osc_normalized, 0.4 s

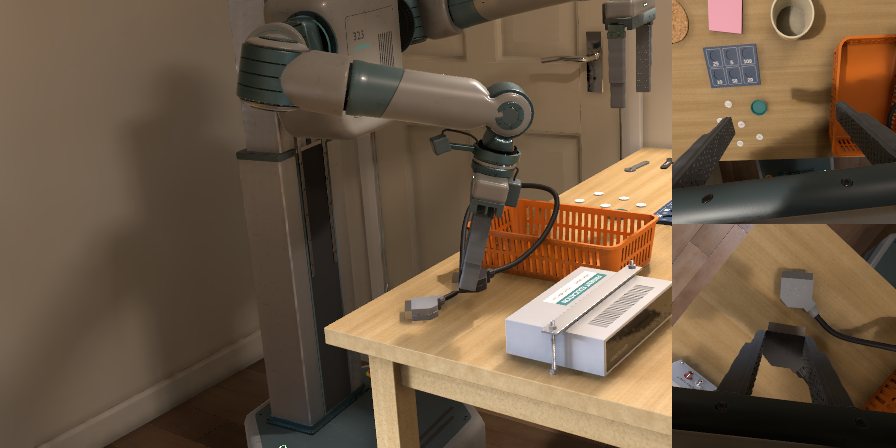R 562 -466 67, -23 -11 -97, -43 90 0, 46. L 669 -22 259, 0 0 -100, 0 -100 0, 128. Camera 1199 -1677 594, -56 77 -30, 82 56 -10

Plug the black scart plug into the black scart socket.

[0.038, 0.006, -0.005, 0.000, 0.001, 0.453, 0.43, 0.000, 0.000, 0.000, 0.000, 0.000, 0.000, -1.00]
